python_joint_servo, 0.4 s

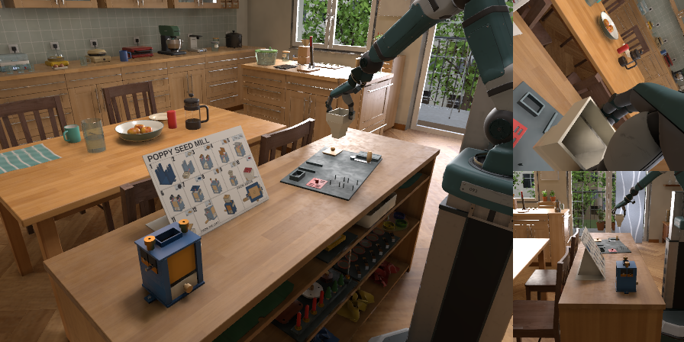R joints 108 24 107 10 -23, -122 -554 1106, -25 0 -97, 1 -100 -1, 67, tips 16 6 124, 24 88 126, 7 88 125. Torso joints 739. Base. Camera 1072 104 1474, -67 -61 -42, -68 74 1
arm.servo_j([1.886, 0.419, 1.868, 0.174, -0.407])
arm.gripper.move(0.067)
arm.move_thumb(0.016, 0.006, 0.124)
arm.move_index(0.024, 0.088, 0.126)
arm.move_middle(0.007, 0.088, 0.125)
torso.move(0.739)
base.move(0.000, 0.000, 0.000)

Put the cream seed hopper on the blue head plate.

arm.servo_j([1.885, 0.417, 1.869, 0.174, -0.407])
arm.gripper.move(0.052)
arm.move_thumb(0.017, 0.021, 0.124)
arm.move_index(0.024, 0.080, 0.125)
arm.move_middle(0.006, 0.081, 0.124)
base.move(0.068, 0.000, 0.002)
